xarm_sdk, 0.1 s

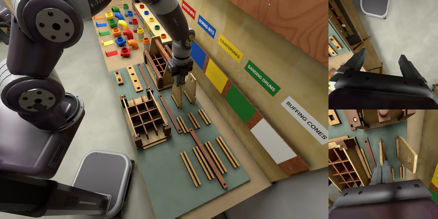R 364 -512 161, -1 0 -100, 50 -87 0, 5. L 375 173 301, 0 0 -100, 0 100 0, 94. Base. Camera -134 -513 679, 55 7 -83, 13 -99 0
right.set_servo_cartesian([363.7, -512.0, 161.3, -179.9, 0.3, 29.9])
right.set_gripper_position(49)
left.set_servo_cartesian([375.3, 172.8, 300.7, 179.9, -0.1, 180.0])
left.set_gripper_position(850)
base.move(0.0, 0.0, 0.0)

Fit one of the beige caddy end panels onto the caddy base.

right.set_servo_cartesian([364.0, -512.3, 177.7, -180.1, 0.2, 30.1])
right.set_gripper_position(0)
left.set_servo_cartesian([375.6, 172.8, 300.6, 180.0, 0.0, 180.0])
base.move(0.1, -0.1, 0.0)
